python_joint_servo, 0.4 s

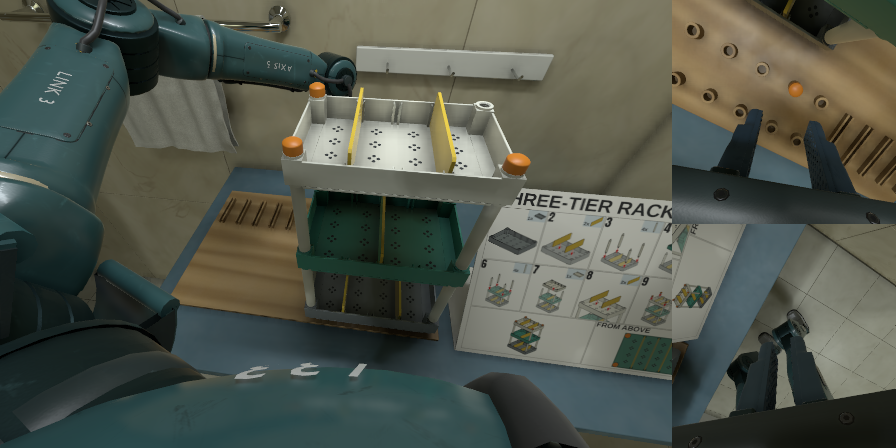R joints 131 72 -121 131 -76 88 -99, 330 -280 253, 1 1 -100, -43 -90 -1, 14. L joints 106 39 -124 76 -65 73 65, 532 275 155, -9 -7 -99, -60 80 0, 38. Torso joints 405. Base. Head 29 47. Camera 99 38 552, 60 33 -73, 48 -88 0
right.servo_j([2.279, 1.249, -2.115, 2.285, -1.328, 1.528, -1.720])
right.gripper.move(0.014)
left.servo_j([1.846, 0.689, -2.168, 1.324, -1.139, 1.274, 1.126])
left.gripper.move(0.038)
torso.move(0.405)
base.move(0.000, 0.000, 0.000)
head.move(0.500, 0.819)

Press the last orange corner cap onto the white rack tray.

right.servo_j([2.279, 1.249, -2.116, 2.285, -1.329, 1.528, -1.719])
left.servo_j([1.699, 0.713, -2.181, 1.312, -1.198, 1.135, 1.169])
head.move(0.498, 0.819)
